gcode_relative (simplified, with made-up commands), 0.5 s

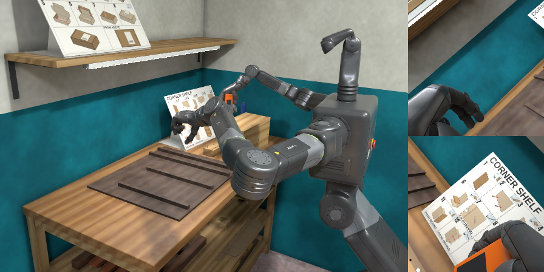R 638 -376 217, 4 2 -100, 94 35 5, 35, tips 1 22 122, 22 68 125, 6 75 126, -13 68 122, -28 68 109. L 497 270 272, 41 -11 -91, -88 23 -42, 38, tips 15 -20 124, 24 -73 125, 6 -73 125, -10 -40 66, -21 -39 60. Base. Camera -141 1244 689, 46 -82 -34, -86 -50 3

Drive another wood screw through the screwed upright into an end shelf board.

T1 G91 G1 X-0.3 Y2.3 Z-19.2 A-0.8 B-1.2 C0.0 S20.0
T2 G91 G1 X0.0 Y0.0 Z0.0 A0.0 B0.0 C0.0 S38.4
